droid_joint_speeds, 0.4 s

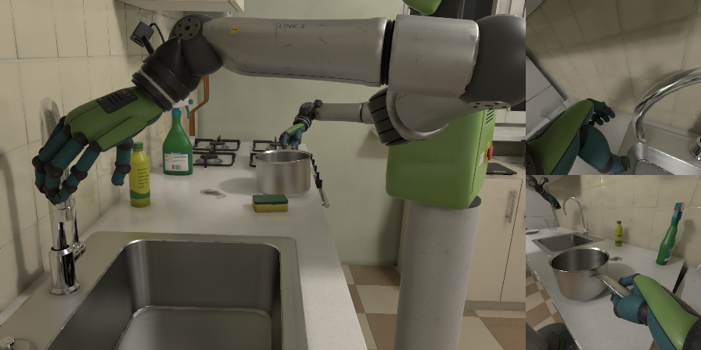R joints 68 47 -66 50 129 -90 -47, 572 -310 78, -47 40 -79, 54 83 10, 0, tips 26 78 96, 24 85 126, 6 40 64, -10 38 58, -21 38 55. L joints 64 128 -62 108 74 -57 79, 296 716 272, 37 0 -93, -21 -98 -8, 73, tips 15 -3 124, 21 -91 125, 4 -91 125, -13 -91 121, -28 -92 108. Camera -191 1043 435, 53 -80 -27, -83 -56 2

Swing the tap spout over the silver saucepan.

[0.00, 0.00, 0.00, 0.00, 0.00, 0.00, 0.00, 1.00, 0.000, 0.000, 0.000, 0.000, 0.000, 0.000, 0.000, 0.000, 0.000, 0.000, 0.000, 0.000, 0.000, 0.000, 0.000, -0.12, -0.29, 0.10, -0.13, -0.18, -0.07, 0.23, 0.24, 0.000, 0.000, 0.000, 0.000, 0.000, 0.000, 0.000, 0.000, 0.000, 0.000, 0.000, 0.000, 0.000, 0.000, 0.000]
